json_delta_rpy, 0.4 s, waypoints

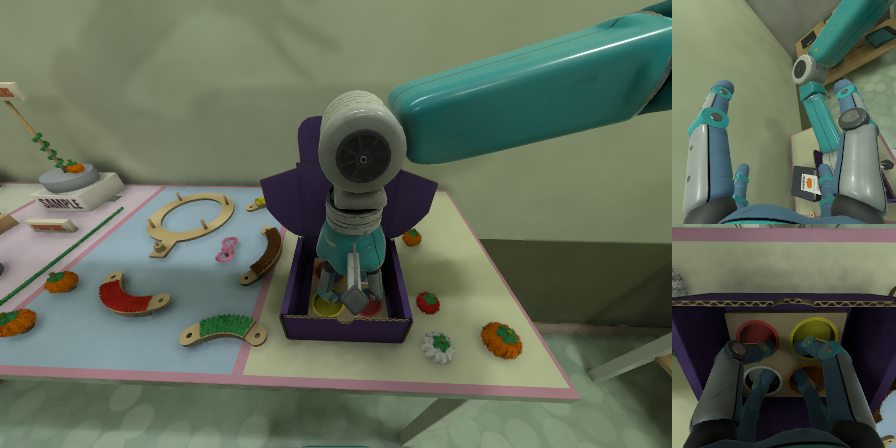R 355 -18 811, 0 0 -100, 73 69 0, 28, tips 0 -21 123, 22 0 123, 0 21 123, -22 0 123. L 342 -7 1260, 26 -89 -38, -96 -28 1, 126, tips 0 73 123, 73 0 123, 0 -73 123, -73 0 123. Base. Head 0 40. Camera 161 0 1095, 76 0 -64, 0 -100 0

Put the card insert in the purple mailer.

{"right": {"position": {"x": -19.7, "y": 9.4, "z": -10.0}, "rotation": {"roll": 0.1, "pitch": -0.1, "yaw": 0.0}, "grip": 0.11, "thumb": {"thumb_x": 0.0, "thumb_y": 9.3, "thumb_z": -4.2}, "index": {"index_x": -13.0, "index_y": -3.0, "index_z": -5.0}, "middle": {"middle_x": 0.0, "middle_y": -10.1, "middle_z": -4.1}, "ring": {"ring_x": 13.0, "ring_y": -3.0, "ring_z": -6.0}}, "left": {"position": {"x": -0.1, "y": 0.0, "z": -0.1}}, "base": {"forward": 0.1, "left": 0.0, "turn_left": 0.0}, "head": {"pan": 0.0, "tilt": -0.1}}
